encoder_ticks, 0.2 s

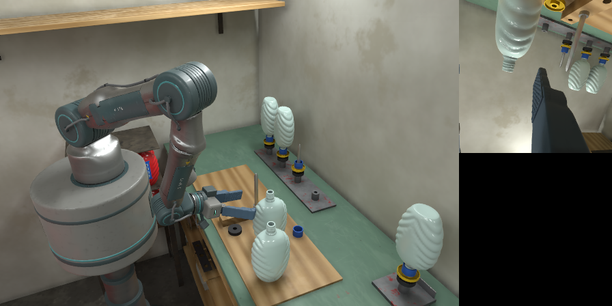R joints 53 64 140 -61 -87 -19, 427 -168 206, 95 19 -25, -18 98 4, 90. Torso joints 357. Base. Camera 103 -1009 867, 29 82 -49, 93 -36 -5
2653,2771,3643,1355,1062,1828,90,357,0,0,2048

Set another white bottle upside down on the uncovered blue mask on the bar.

2654,2792,3635,1354,1057,1817,90,357,0,0,2048
